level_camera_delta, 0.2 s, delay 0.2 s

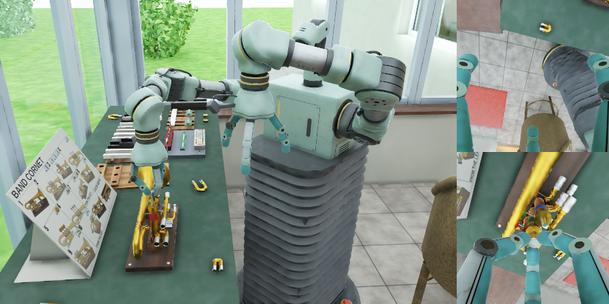R -205 548 918, 0 100 0, 100 0 6, 13, tips 0 -13 146, 14 8 146, -12 7 146. L 55 374 797, 0 100 0, -73 0 68, 142, tips 0 82 147, 71 -41 147, -71 -41 147. Base. Camera 735, 0 43 90, 100 0 0

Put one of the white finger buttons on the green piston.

R500500500500500500508t500495500i504503500m496502501 B500500500
